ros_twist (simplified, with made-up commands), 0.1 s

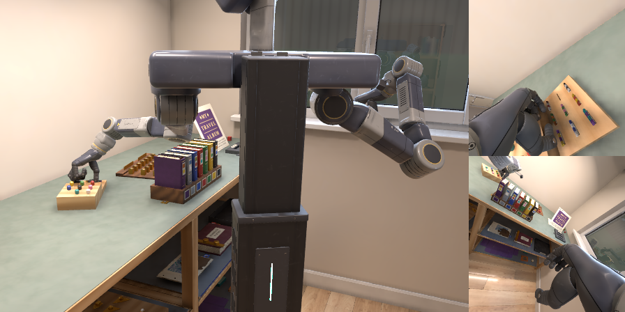R 323 -415 290, 14 0 -99, 78 62 11, 50, tips 15 14 124, 21 79 125, 4 79 125, -13 80 122, -27 82 109. L 514 542 34, -24 0 -97, -2 -100 0, 14, tips 17 -27 106, 17 -67 107, 6 -43 74, -10 -40 66, -21 -39 59. Base. Camera -1059 224 590, 95 -14 -28, -14 -99 2

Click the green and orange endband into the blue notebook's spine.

right_twist: {linear: {x: 0.000, y: 0.000, z: 0.000}, angular: {x: 0.00, y: 0.00, z: 0.00}}
right_gripper: {position: 0.050}
right_thumb: {thumb_x: 0.000, thumb_y: 0.000, thumb_z: 0.000}
right_index: {index_x: 0.000, index_y: 0.000, index_z: 0.000}
right_middle: {middle_x: 0.000, middle_y: 0.000, middle_z: 0.000}
right_ring: {ring_x: 0.000, ring_y: 0.000, ring_z: 0.000}
right_little: {little_x: 0.000, little_y: 0.000, little_z: 0.000}
left_twist: {linear: {x: 0.006, y: -0.002, z: -0.035}, angular: {x: 0.00, y: 0.00, z: 0.00}}
left_gripper: {position: 0.014}
left_thumb: {thumb_x: 0.000, thumb_y: 0.000, thumb_z: 0.000}
left_index: {index_x: 0.000, index_y: 0.000, index_z: 0.000}
left_middle: {middle_x: 0.000, middle_y: 0.000, middle_z: 0.000}
left_ring: {ring_x: 0.000, ring_y: 0.000, ring_z: 0.000}
left_little: {little_x: 0.000, little_y: 0.000, little_z: 0.000}
cmd_vel: {linear: {x: 0.000, y: 0.000}, angular: {z: 0.00}}
